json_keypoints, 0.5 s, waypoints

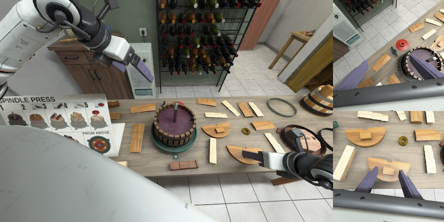R 462 -226 64, 45 17 -88, 35 -94 0, 63. L 453 309 315, 54 -5 -84, -9 -100 0, 128. Base. Camera 140 33 566, 58 27 -76, 43 -91 0
{"right": {"points": [408.8, -246.1, 170.0, 447.9, -187.2, 64.5, 476.7, -265.3, 64.4]}, "left": {"points": [387.4, 315.2, 415.5, 446.0, 235.5, 315.1, 459.3, 382.9, 314.9]}, "base": [0.0, 0.0, 0.000]}

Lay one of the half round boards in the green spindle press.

{"right": {"points": [417.8, -243.9, 138.8, 456.5, -185.2, 33.1, 485.3, -263.3, 33.0]}, "left": {"points": [387.4, 315.3, 415.5, 446.0, 235.6, 315.1, 459.3, 383.0, 314.9]}}
